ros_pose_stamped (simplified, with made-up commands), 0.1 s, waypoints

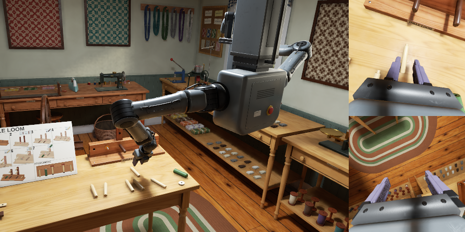R 383 -508 430, 14 5 -99, 91 -41 10, 94. L 426 326 83, 57 -5 -82, -9 -100 0, 34. Base. Camera -722 1050 836, 72 -61 -33, -63 -78 6
right_pose: {position: {x: 0.3832, y: -0.5079, z: 0.4301}, orientation: {x: 0.837, y: 0.542, z: 0.073, w: 0.015}}
right_gripper: {position: 0.0940}
left_pose: {position: {x: 0.4264, y: 0.3258, z: 0.0828}, orientation: {x: 0.953, y: -0.041, z: 0.299, w: 0.012}}
left_gripper: {position: 0.0344}
base: {forward: 0.0000, left: 0.0000, turn_left: 0.000}

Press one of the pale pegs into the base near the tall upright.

right_pose: {position: {x: 0.3832, y: -0.5079, z: 0.4300}, orientation: {x: 0.837, y: 0.542, z: 0.074, w: 0.015}}
left_pose: {position: {x: 0.4168, y: 0.3295, z: 0.0828}, orientation: {x: 0.953, y: -0.040, z: 0.300, w: 0.012}}
base: {forward: 0.0004, left: -0.0004, turn_left: 0.001}
